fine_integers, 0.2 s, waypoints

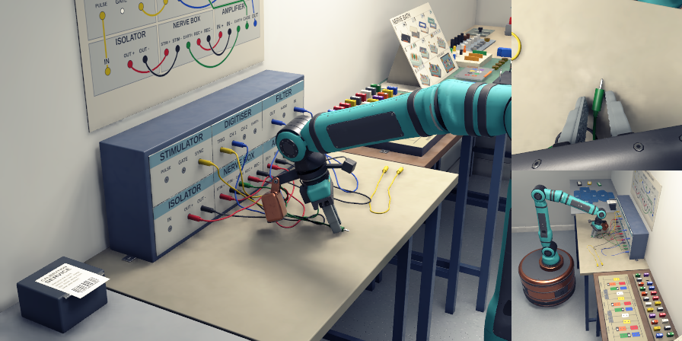R 511 -20 16, -29 -25 -93, -65 76 0, 25. Camera -421 1144 760, 66 -65 -38, -70 -71 -2
51050,-2007,1618,9560,-26031,1924,2487

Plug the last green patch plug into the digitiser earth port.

51041,-1965,1616,9562,-26033,1923,0
